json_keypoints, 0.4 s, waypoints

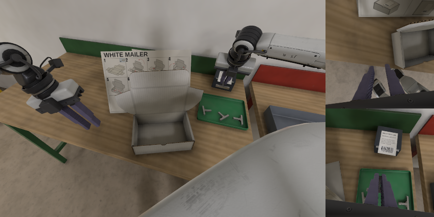R 451 -555 162, 30 -37 -88, -78 -62 -1, 7. L 505 37 162, -13 -28 -95, -40 -86 31, 30. Base. Head -30 48. Camera 138 -39 554, 58 -33 -74, -50 -87 0
{"right": {"points": [414.8, -511.3, 267.5, 461.2, -547.0, 161.9, 440.2, -563.7, 161.7]}, "left": {"points": [520.2, 71.1, 276.4, 494.8, 15.8, 170.0, 514.6, 58.9, 154.6]}, "base": [0.0, 0.0, 0.000], "head": [-0.523, 0.839]}

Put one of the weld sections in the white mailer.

{"right": {"points": [362.5, -405.6, 379.8, 410.9, -436.0, 273.8, 397.4, -450.9, 273.8]}, "left": {"points": [520.0, 71.1, 276.5, 494.7, 15.8, 170.1, 514.6, 58.8, 154.6]}, "head": [-0.521, 0.838]}
